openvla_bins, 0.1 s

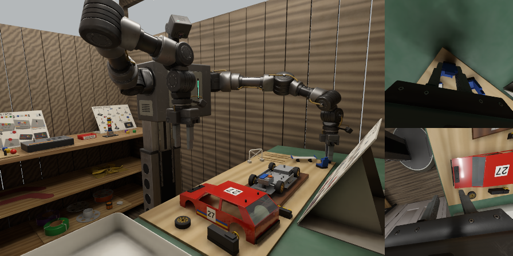R -30 55 749, 3 99 15, 75 8 -66, 47. L 674 143 1101, 3 99 16, -29 16 -94, 31. Base. Camera 1215, -3 -99 -16

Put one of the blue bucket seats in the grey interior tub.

128 128 128 128 128 128 110 126 120 125 128 126 128 0 128 128 128
